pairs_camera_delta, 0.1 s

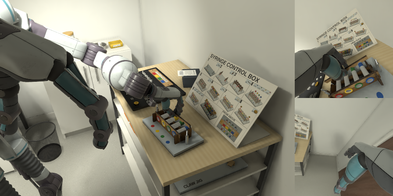R -131 41 313, 7 84 55, 99 2 -16, 119, tips 21 -14 152, 30 130 154, 6 130 155. L 126 66 1022, 27 74 62, -83 50 -23, 2, tips 21 -45 153, 33 -68 154, 9 -67 154. Base. Camera 729, -7 -84 -54

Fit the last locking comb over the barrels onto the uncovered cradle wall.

R: position x=+0 y=-1 z=+0 | L: position x=+0 y=+1 z=+1 rotation rx=+0.2 ry=+0.2 rz=-0.3 grip=-1 thumb thumb_x=+1 thumb_y=-8 thumb_z=-2 index index_x=+0 index_y=+3 index_z=-2 middle middle_x=+0 middle_y=+4 middle_z=-2 | base forward=+0 left=+0 turn_left=+0.0
